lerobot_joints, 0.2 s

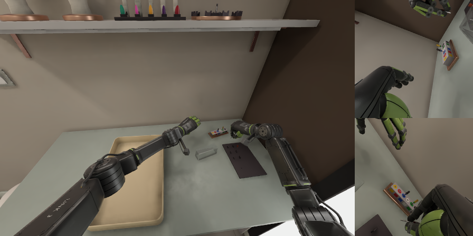R joints 19 37 4 91 48 -62 -26, 564 -401 80, 27 -7 -96, 91 35 23, 0, tips 15 39 124, 16 53 126, 6 44 71, -10 41 63, -21 39 57. L joints 63 -6 -82 43 -165 5 -162, 661 -181 76, 66 -23 -71, -23 84 -49, 96, tips 15 12 123, 21 -106 124, 4 -106 125, -13 -107 122, -28 -104 102. Torso joints 448. Base. Head -8 38. Camera 109 -15 610, 78 -11 -62, -14 -99 0
{"right_j1.pos": 18.9, "right_j2.pos": 36.8, "right_j3.pos": 3.8, "right_j4.pos": 91.0, "right_j5.pos": 48.0, "right_j6.pos": -62.0, "right_j7.pos": -26.5, "right_grip.pos": 0, "right_thumb_x.pos": 14.9, "right_thumb_y.pos": 38.7, "right_thumb_z.pos": 124.5, "right_index_x.pos": 16.4, "right_index_y.pos": 52.8, "right_index_z.pos": 126.0, "right_middle_x.pos": 6.3, "right_middle_y.pos": 43.6, "right_middle_z.pos": 70.5, "right_ring_x.pos": -9.8, "right_ring_y.pos": 41.1, "right_ring_z.pos": 62.8, "right_little_x.pos": -21.3, "right_little_y.pos": 39.2, "right_little_z.pos": 56.8, "left_j1.pos": 62.6, "left_j2.pos": -5.8, "left_j3.pos": -81.8, "left_j4.pos": 43.2, "left_j5.pos": -165.3, "left_j6.pos": 5.1, "left_j7.pos": -162.0, "left_grip.pos": 100, "left_thumb_x.pos": 15.1, "left_thumb_y.pos": 12.0, "left_thumb_z.pos": 123.1, "left_index_x.pos": 21.1, "left_index_y.pos": -105.7, "left_index_z.pos": 124.2, "left_middle_x.pos": 4.0, "left_middle_y.pos": -106.2, "left_middle_z.pos": 125.3, "left_ring_x.pos": -12.6, "left_ring_y.pos": -106.9, "left_ring_z.pos": 121.5, "left_little_x.pos": -28.1, "left_little_y.pos": -104.4, "left_little_z.pos": 102.2, "t1.pos": 448.4, "forward.pos": 0.0, "left.pos": 0.0, "turn_left.pos": 0.0, "pan.pos": -8.3, "tilt.pos": 38.3}

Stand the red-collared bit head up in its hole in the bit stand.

{"right_j1.pos": 20.1, "right_j2.pos": 35.1, "right_j3.pos": -0.5, "right_j4.pos": 90.5, "right_j5.pos": 42.4, "right_j6.pos": -54.9, "right_j7.pos": -34.9, "right_grip.pos": 0, "right_thumb_x.pos": 14.8, "right_thumb_y.pos": 42.1, "right_thumb_z.pos": 124.5, "right_index_x.pos": 16.6, "right_index_y.pos": 50.0, "right_index_z.pos": 125.5, "right_middle_x.pos": 6.3, "right_middle_y.pos": 43.7, "right_middle_z.pos": 70.4, "right_ring_x.pos": -9.9, "right_ring_y.pos": 41.3, "right_ring_z.pos": 62.8, "right_little_x.pos": -20.6, "right_little_y.pos": 39.2, "right_little_z.pos": 57.4, "left_j1.pos": 62.6, "left_j2.pos": -5.8, "left_j3.pos": -81.8, "left_j4.pos": 43.2, "left_j5.pos": -165.3, "left_j6.pos": 5.1, "left_j7.pos": -162.0, "left_grip.pos": 100, "left_thumb_x.pos": 15.0, "left_thumb_y.pos": 12.0, "left_thumb_z.pos": 123.1, "left_index_x.pos": 21.1, "left_index_y.pos": -105.6, "left_index_z.pos": 124.2, "left_middle_x.pos": 4.0, "left_middle_y.pos": -106.2, "left_middle_z.pos": 125.3, "left_ring_x.pos": -12.6, "left_ring_y.pos": -106.9, "left_ring_z.pos": 121.5, "left_little_x.pos": -28.1, "left_little_y.pos": -104.4, "left_little_z.pos": 102.2, "t1.pos": 448.4, "forward.pos": 0.0, "left.pos": 0.0, "turn_left.pos": 0.0, "pan.pos": -8.3, "tilt.pos": 38.3}
